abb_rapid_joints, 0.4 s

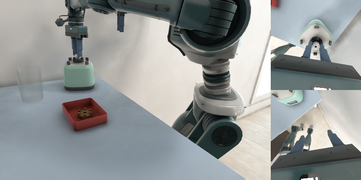R joints 105 47 -83 108 -75 104 -141, 416 -195 266, 0 0 -100, 40 -92 0, 77. L joints 99 -1 -102 50 -76 88 -72, 565 -10 162, 0 1 -100, 85 -52 -1, 26. Torso joints 420. Base. Camera 142 780 330, 17 -91 -37, -98 -20 4
T_ROB_R: MoveAbsJ [105.0,47.4,-82.7,107.6,-74.6,104.0,-140.9], vmax, fine, tool0;
T_ROB_R: g_MoveTo 77.4;
T_ROB_L: MoveAbsJ [99.1,-1.2,-101.6,49.7,-76.1,87.6,-71.6], vmax, fine, tool0;
T_ROB_L: g_MoveTo 26.4;
Set_torso [420.5];
Set_base [0.0,0.0,0.0];

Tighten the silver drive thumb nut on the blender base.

T_ROB_L: MoveAbsJ [97.6,-0.9,-98.6,49.9,-78.9,88.4,-123.1], vmax, fine, tool0;
T_ROB_L: g_MoveTo 0.3;
Set_base [-0.1,0.1,0.0];
